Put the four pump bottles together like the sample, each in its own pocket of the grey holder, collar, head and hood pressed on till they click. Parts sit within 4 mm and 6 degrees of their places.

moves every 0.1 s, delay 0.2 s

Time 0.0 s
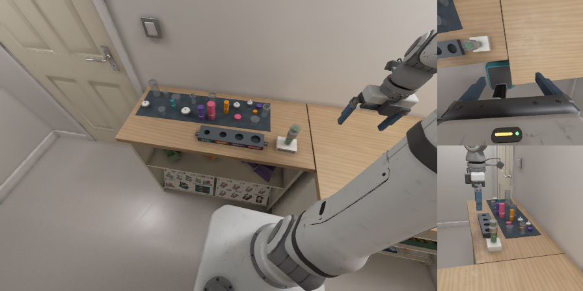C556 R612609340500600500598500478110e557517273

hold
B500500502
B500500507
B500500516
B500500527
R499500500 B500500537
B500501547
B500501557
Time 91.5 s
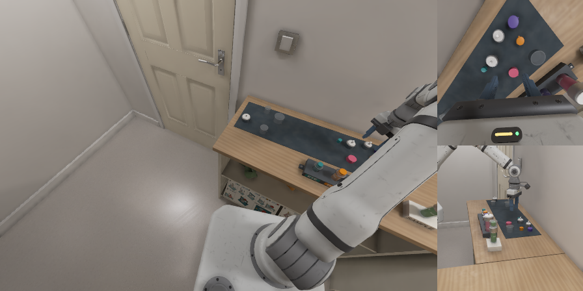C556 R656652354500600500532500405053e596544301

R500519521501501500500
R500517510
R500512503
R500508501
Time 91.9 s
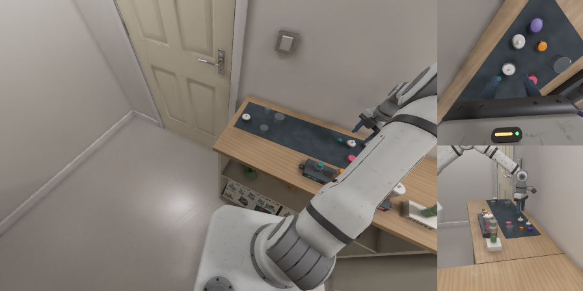C556 R657660367500600500531500405053e600554311

hold
hold
hold
hold
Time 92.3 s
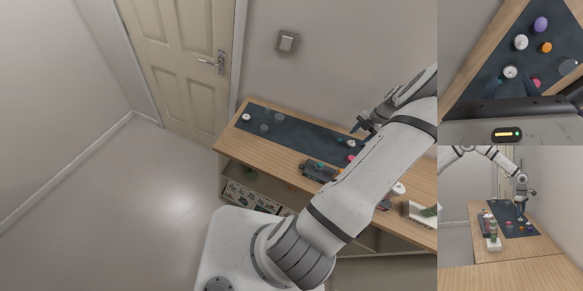C556 R657663367500600500531500405053e601556312

R500513499
R500525499
R500530500
R500527500
R499519499
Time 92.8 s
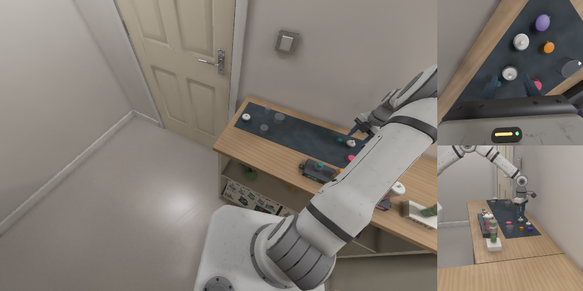C556 R657668367500600500531500405053e602558313

R500511499500500500474
R500505500
R500503500
hold
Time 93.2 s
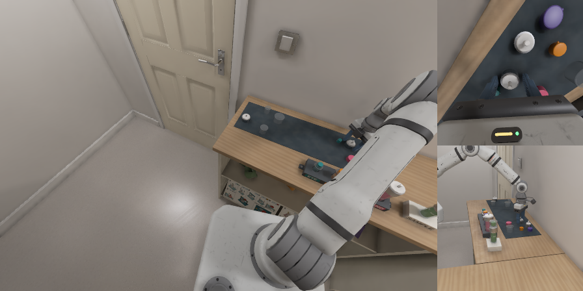C556 R657676367500600500531500405053e604563315

R500500500
hold
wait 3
R499492499
R497484496500499500500
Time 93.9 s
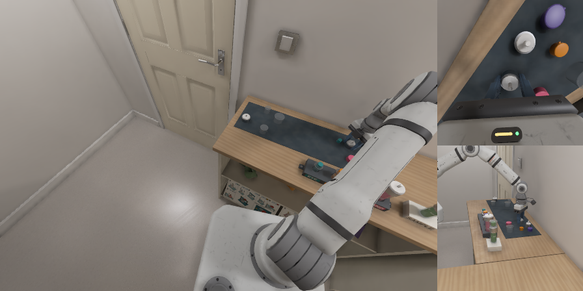C556 R657677367500600500531500405038e604563315

R491477489500497500500
R485474481500495500500
R478473473500493500500
R473473467500491500500
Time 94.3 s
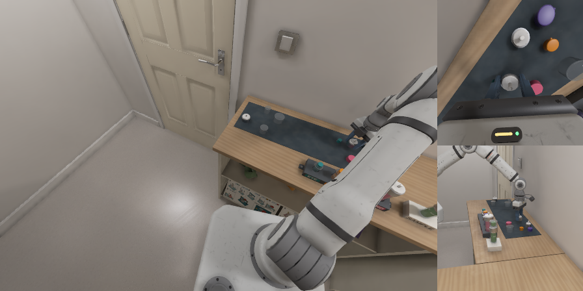C556 R654670364500600500533500406038e602558313

R470475463499491500500
R470477462499490500500
R470478462500490500500
R470479462500490501500
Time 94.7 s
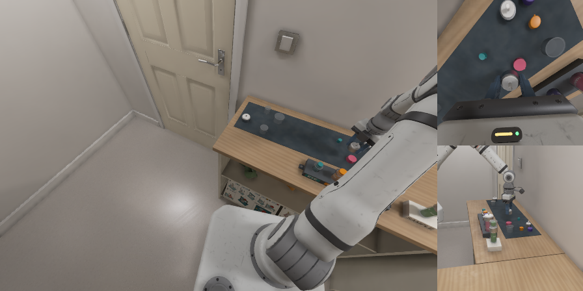C556 R643660350500600500545500411038e593543303

R469480462499490501500
R469482463499490500500
R472487466499491500500
R476494471500493501500
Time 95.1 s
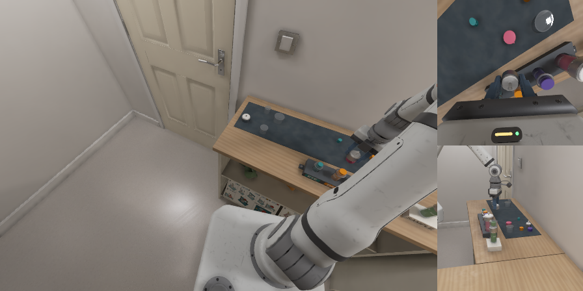C556 R630651334500600500558500418038e582530291

R485503480500495501500
R492510489499497500500
R496511495
R498508499
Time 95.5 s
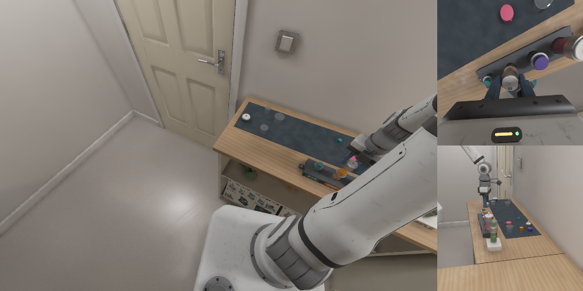C556 R621650324500600500565500424038e574523282

R500503500
hold
hold
R500500500
R500501500500500501500
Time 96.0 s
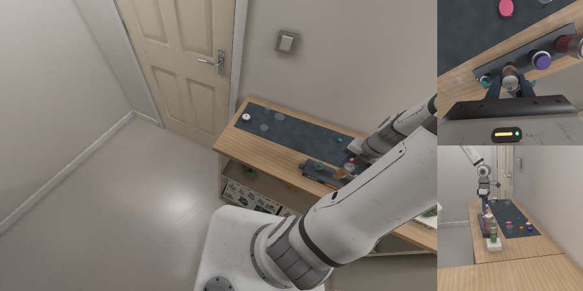C556 R621653323500600499566499425038e575524283

R500506500498500503500
R501512501495500506500
R501513501494500507500
R501510502495500506500
R500506500497500504500
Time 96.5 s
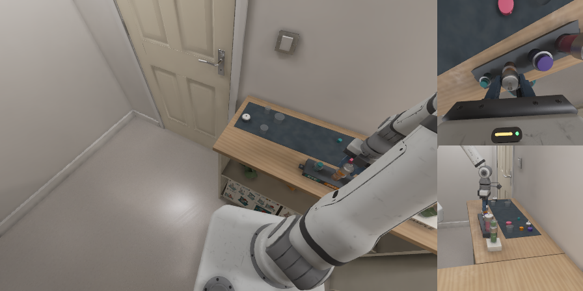C556 R621655323496600496566500425038e578526286

R499504499
R499502499
R498501498
R498502498501500499500
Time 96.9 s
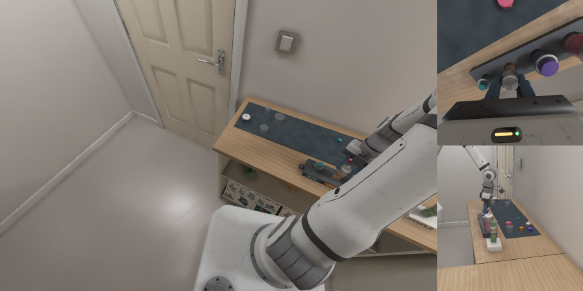C556 R621659323489599491566500425038e582529290

R499503499501500498500
R500502500503500496500
R500501501505500495500
R501500500505500494500
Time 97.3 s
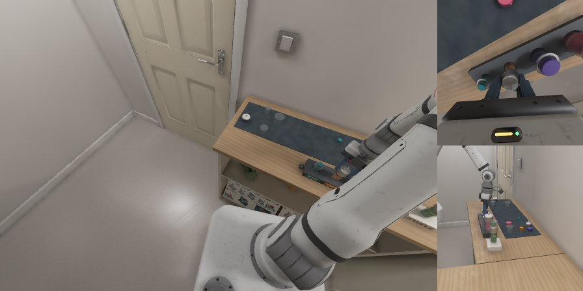C556 R620660323491599492566500425038e582529289

R501501500505500494500
hold
hold
R500499500
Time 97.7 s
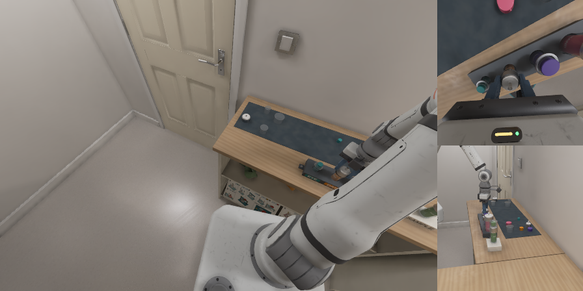C556 R621660323499600499566500425038e580527287

hold
R500500500
R500505500
R500509500
R499510499
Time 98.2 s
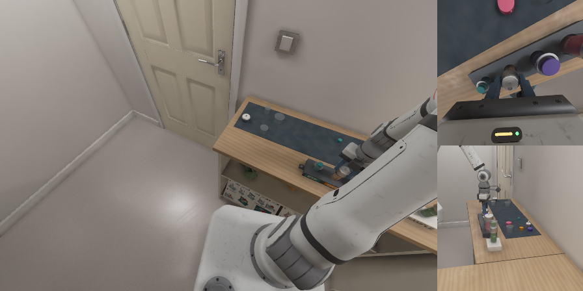C556 R621660323500600500566500425038e579527287

R500513500
R500513500
hold
hold
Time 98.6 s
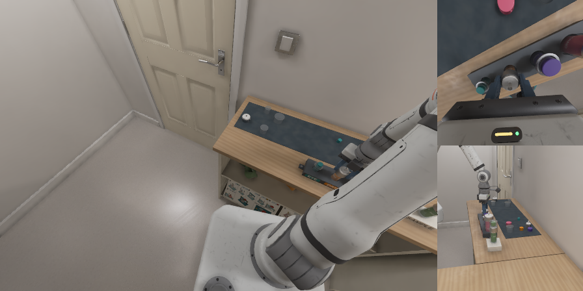C556 R621661324500600500566500425038e581527288

R500507500
R500501500
R500497500
R500494500
R499494499
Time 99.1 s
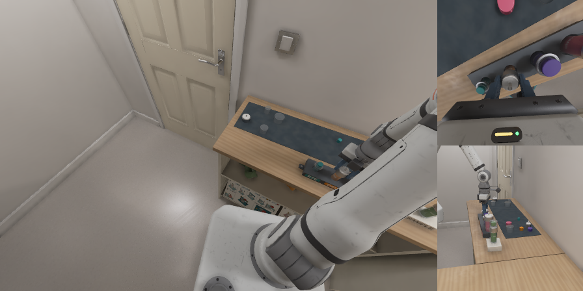C556 R621661323500600500566500425038e580527287

hold
hold
hold
R500503500
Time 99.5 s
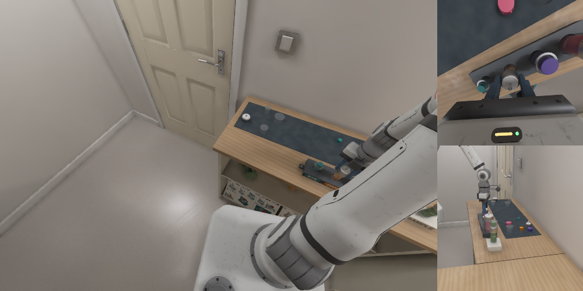C556 R620659323500600500566500425038e579526286

R500506500500500500514
R500505500
hold
R500500500
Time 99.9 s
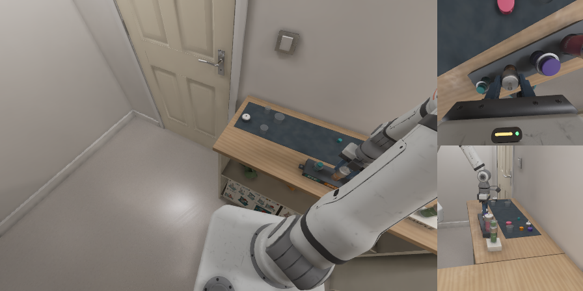C556 R621661323500600500566500425040e579527287

hold
hold
hold
R500492500
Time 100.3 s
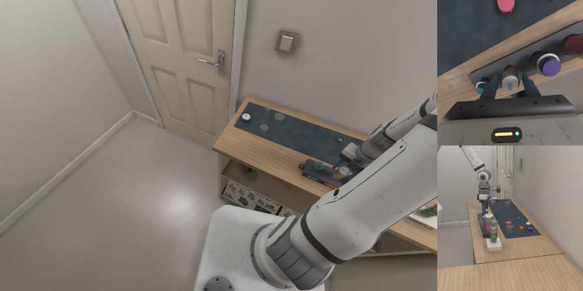C556 R621661323500600500566500425052e580527287

R500483500
R501472501500499499500
R505467503501497499496
R518473513502492499500
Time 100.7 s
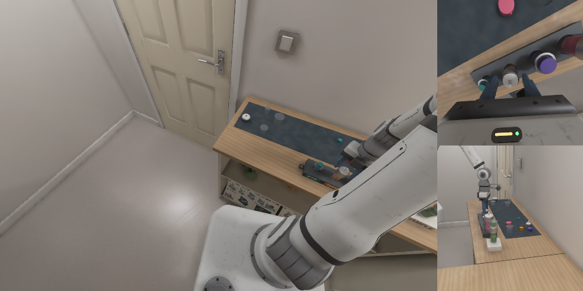C556 R621656323500600500566500425052e578526286

R531484523503487499500
R538496530504484499500
R539502530504483498500
R538505529504483498500
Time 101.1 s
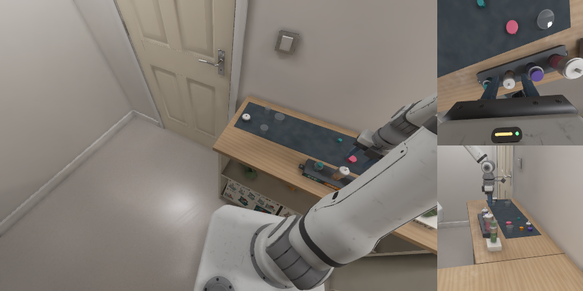C556 R630646330501600503576501435048e576524283

R538507529504483498500
R538508530505483498500
R538508530505483498500
R538507529505484497500
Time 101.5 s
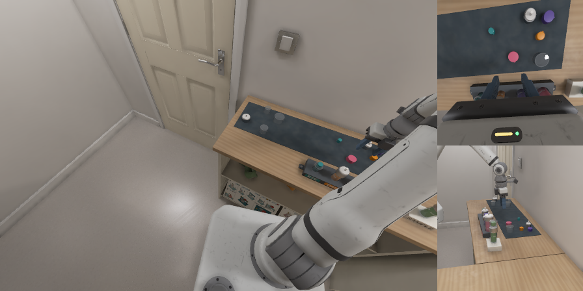C556 R646649342502600509590503456048e586532290

R538508529504484497500
R538510529504483498500
R537512529505483498500
R533515526504486498500
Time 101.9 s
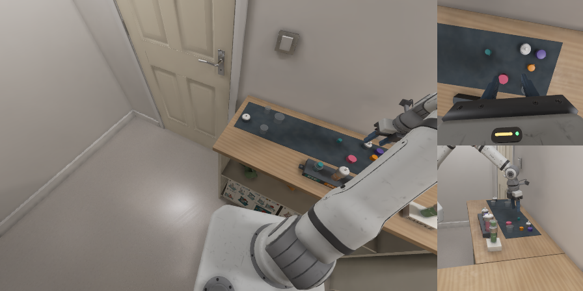C556 R662652355502599516598502479048e598542297

R526516521503489498500
R517517513502492499500
R510516507502496499500
R504512502
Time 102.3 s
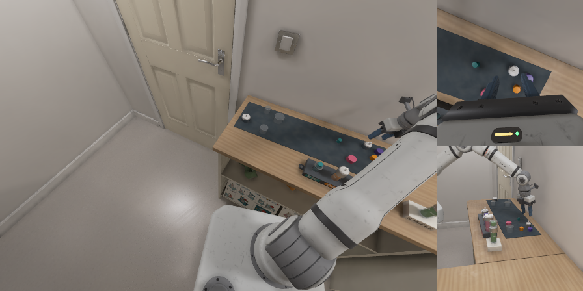C556 R674658365500598521600501498048e608556304

R500508500
hold
hold
R500499500
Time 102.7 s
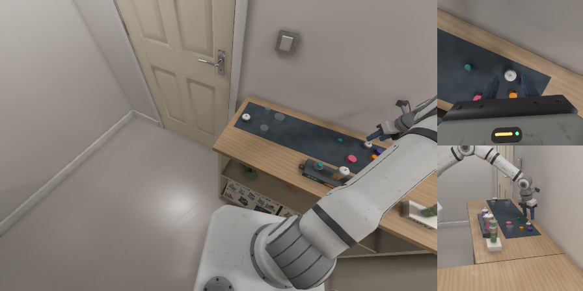C556 R676663366500598522600500500048e611561305

hold
R500502500
R500512500
R500522501
R500527501
